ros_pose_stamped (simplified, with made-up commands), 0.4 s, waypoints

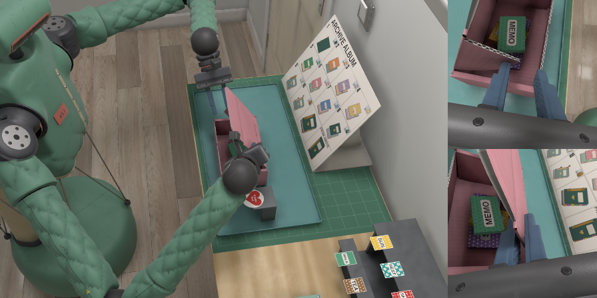R 757 -181 135, 13 87 -48, 81 19 55, 7. L 657 -21 123, 28 -66 -70, -96 -22 -18, 30. Base. Camera 742 -1093 1217, -5 64 -77, 100 7 0
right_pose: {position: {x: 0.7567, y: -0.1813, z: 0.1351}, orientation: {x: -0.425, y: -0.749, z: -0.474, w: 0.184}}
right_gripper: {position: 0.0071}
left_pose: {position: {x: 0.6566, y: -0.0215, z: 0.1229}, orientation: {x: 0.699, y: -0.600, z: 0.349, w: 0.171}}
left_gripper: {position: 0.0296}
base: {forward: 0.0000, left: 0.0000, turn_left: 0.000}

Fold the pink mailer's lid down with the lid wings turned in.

right_pose: {position: {x: 0.7486, y: -0.1829, z: 0.1278}, orientation: {x: -0.385, y: -0.752, z: -0.516, w: 0.142}}
right_gripper: {position: 0.0047}
left_pose: {position: {x: 0.6502, y: -0.0154, z: 0.1144}, orientation: {x: 0.693, y: -0.606, z: 0.359, w: 0.154}}
left_gripper: {position: 0.0556}
